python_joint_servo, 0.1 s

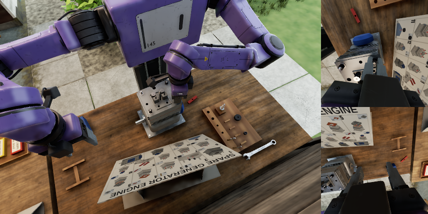R joints 132 87 68 119 -27 -136 85, 391 -384 1125, 0 0 -100, -1 -100 0, 60. L joints 73 11 106 115 -49 -138 -141, 325 -49 1021, 0 0 -100, 92 -39 0, 12. Torso joints 797. Base. Camera 582 -217 1539, -43 16 -89, 42 90 -4
right.servo_j([2.306, 1.521, 1.192, 2.082, -0.472, -2.373, 1.486])
right.gripper.move(0.060)
left.servo_j([1.267, 0.187, 1.842, 2.001, -0.856, -2.406, -2.458])
left.gripper.move(0.012)
torso.move(0.797)
base.move(0.000, 0.000, 0.000)

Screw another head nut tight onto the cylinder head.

right.servo_j([2.305, 1.525, 1.192, 2.086, -0.474, -2.371, 1.486])
left.servo_j([1.206, 0.170, 1.881, 2.002, -0.831, -2.503, -2.729])
left.gripper.move(0.000)
torso.move(0.798)
